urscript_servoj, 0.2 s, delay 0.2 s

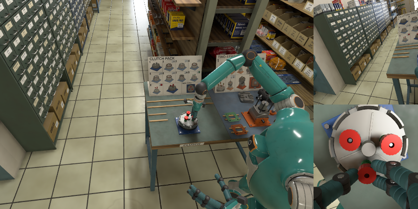R joints 125 56 -124 98 119 -58 131, 487 -189 107, 2 -1 -100, 13 -99 1, 15, tips 0 -17 145, 12 15 146, -12 15 146. L joints -6 52 53 137 -76 53 -124, 361 335 336, 81 -58 -7, -56 -75 -35, 126, tips 0 75 145, 12 -74 147, -12 -74 147. Torso joints 477. Base. Camera 445 679 1011, 23 -68 -70, -93 -36 4
servoj([2.1816, 0.9695, -2.1600, 1.7059, 2.0806, -1.0082, 2.2860]) # right
rq_move(225) # right
set_thumb([0.000, -0.017, 0.145]) # right
set_index([0.012, 0.015, 0.146]) # right
set_middle([-0.012, 0.015, 0.146]) # right
servoj([-0.1104, 0.9060, 0.9281, 2.3980, -1.3335, 0.9282, -2.1628]) # left
rq_move(0) # left
set_thumb([0.000, 0.075, 0.145]) # left
set_index([0.012, -0.074, 0.147]) # left
set_middle([-0.012, -0.074, 0.147]) # left
set_torso([0.477])
set_base([0.000, 0.000, 0.0000])

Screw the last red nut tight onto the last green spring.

servoj([2.2149, 0.9426, -2.2217, 1.6953, 2.1315, -0.9784, 2.6918]) # right
rq_move(223) # right
set_thumb([0.000, -0.018, 0.145]) # right
set_index([0.012, 0.016, 0.146]) # right
set_middle([-0.012, 0.016, 0.146]) # right
servoj([-0.1100, 0.9067, 0.9266, 2.3990, -1.3352, 0.9274, -2.1619]) # left
set_base([0.000, 0.000, -0.0001])
